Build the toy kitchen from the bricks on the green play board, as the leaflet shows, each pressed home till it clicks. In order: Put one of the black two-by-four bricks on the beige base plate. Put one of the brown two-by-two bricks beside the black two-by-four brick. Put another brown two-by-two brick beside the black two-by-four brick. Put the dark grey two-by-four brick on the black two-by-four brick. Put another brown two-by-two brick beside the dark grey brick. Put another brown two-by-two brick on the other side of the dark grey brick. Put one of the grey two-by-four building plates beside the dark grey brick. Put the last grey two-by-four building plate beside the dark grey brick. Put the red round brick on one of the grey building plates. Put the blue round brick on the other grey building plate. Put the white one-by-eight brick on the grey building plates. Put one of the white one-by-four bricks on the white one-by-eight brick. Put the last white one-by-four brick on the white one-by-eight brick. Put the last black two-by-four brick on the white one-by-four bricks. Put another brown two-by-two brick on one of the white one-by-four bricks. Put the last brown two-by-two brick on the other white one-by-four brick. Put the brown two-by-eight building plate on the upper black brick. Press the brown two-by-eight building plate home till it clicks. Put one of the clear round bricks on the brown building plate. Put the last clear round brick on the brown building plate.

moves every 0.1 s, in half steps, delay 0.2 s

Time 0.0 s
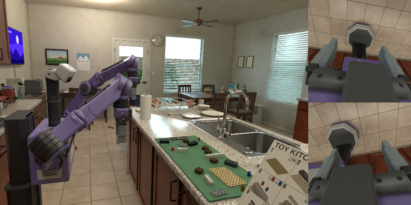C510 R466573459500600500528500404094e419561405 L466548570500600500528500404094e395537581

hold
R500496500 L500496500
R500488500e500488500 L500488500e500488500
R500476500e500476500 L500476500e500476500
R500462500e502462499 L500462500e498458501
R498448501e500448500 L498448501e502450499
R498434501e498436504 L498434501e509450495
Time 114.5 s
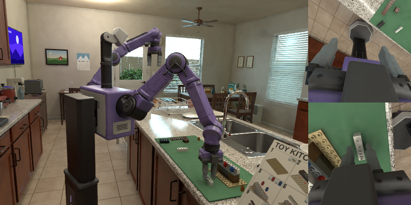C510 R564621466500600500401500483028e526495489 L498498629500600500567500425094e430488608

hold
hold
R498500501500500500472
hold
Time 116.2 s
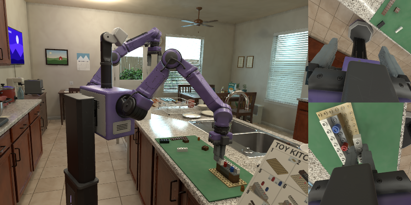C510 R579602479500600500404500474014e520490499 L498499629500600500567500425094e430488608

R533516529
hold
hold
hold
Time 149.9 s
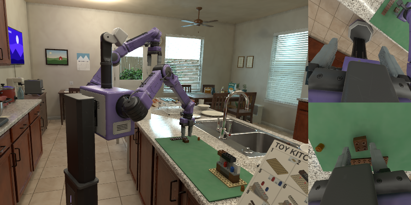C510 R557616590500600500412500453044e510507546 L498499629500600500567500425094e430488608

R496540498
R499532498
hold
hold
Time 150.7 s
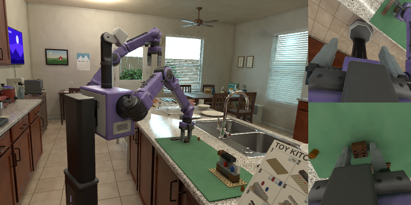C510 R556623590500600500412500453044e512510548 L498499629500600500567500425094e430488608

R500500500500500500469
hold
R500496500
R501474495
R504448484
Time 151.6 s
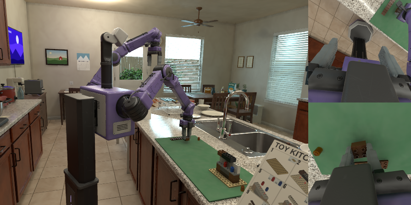C510 R558615586500600500412500453030e510503543 L498499629500600500567500425094e430488608

R550452327498508501500
R551456325498508501500
R551458325498508501500
R548458324
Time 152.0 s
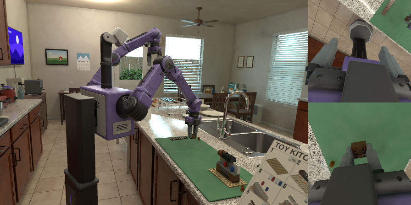C510 R565606562500600501410501456030e512493528 L498498629500600500567500425094e430488608

R548458324498506501500e512470398
R550458323498506501500
R551458322498508501500
R551458322497508499500
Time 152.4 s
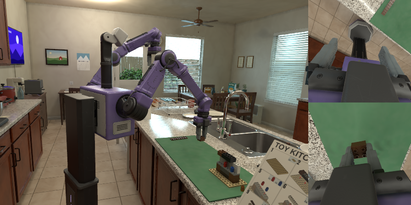C510 R572600539500600501409500459030e513489517 L498499629500600500567499425094e430488608

R551460322497508499500
R550464320497506499500
R552474319498508501500e522512450
R551484317e533522469
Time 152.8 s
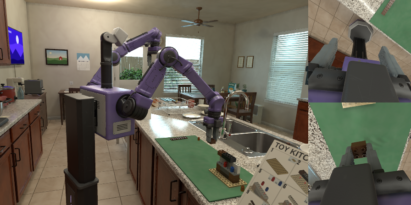C510 R580593509500600501407500463030e515487499 L498499629500600500566500425094e430488608

R552492324497506499500e541528479
R549500337497506499500
R539510368
R528520401497504499500
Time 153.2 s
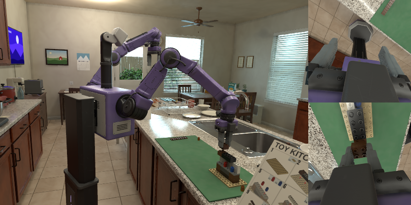C510 R587590485499600501406500466030e518489494 L498498629501600500567500425094e430488608

R516518440
hold
hold
hold
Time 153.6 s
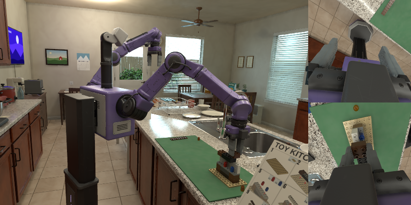C510 R592593468499600500405500468030e524494488 L498498629500600500567500425094e430488608

hold
hold
R502510499
R502520499
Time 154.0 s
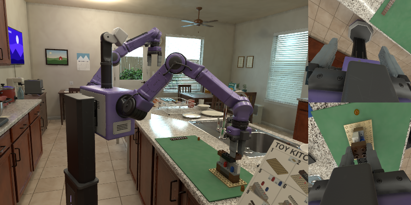C510 R593593467500600500405500469030e524494488 L498499629500600500567500425094e430488608

R501530502
R501532502
R501528502
R501520502
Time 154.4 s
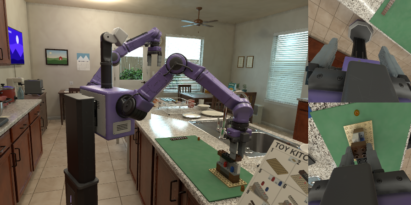C510 R593595466500600500405500469030e525495488 L498498629500600500567500425094e430488608

R498520501
R498520501
R498518501
hold
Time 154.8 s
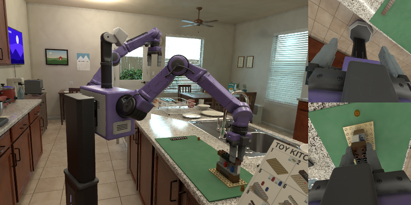C510 R593599467500600500405500468030e527497488 L498498629500600500567500425094e430488608

R500516500
R500512500
hold
hold
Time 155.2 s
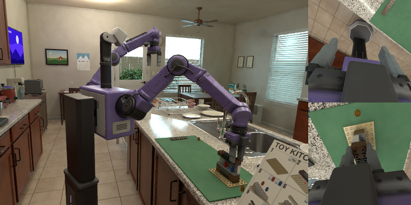C510 R593599467501600500405501469030e527497487 L498498629501600500567499425094e430488608

hold
R498504501
R498498501
hold
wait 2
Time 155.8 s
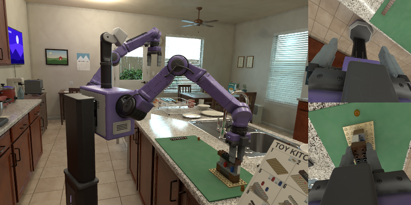C510 R593599467500600500405500469030e527497488 L498499629500600500567500425094e430488608

R498500501
R500510500
R500518500
R500518500
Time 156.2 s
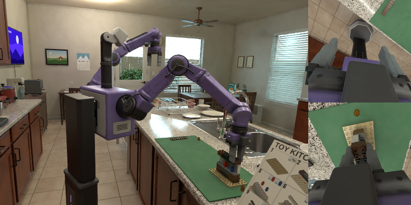C510 R593599467500600500405500469030e527497488 L498498629500600500567500425094e430488608

hold
R500508500
R500504500
hold
hold
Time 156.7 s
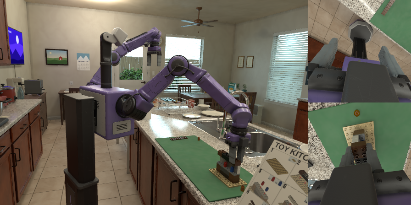C510 R593600467500600500405500469030e528497488 L498498629501600500567499425094e430488608

hold
R500500500
hold
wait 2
R502500499500500500514
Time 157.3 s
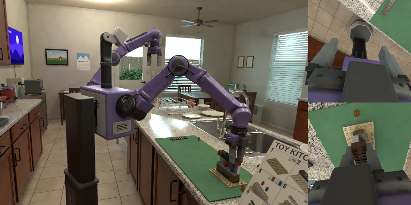C510 R593600467500600500405500469030e527497488 L498499629500600500567500425094e430488608

hold
hold
hold
R498498501
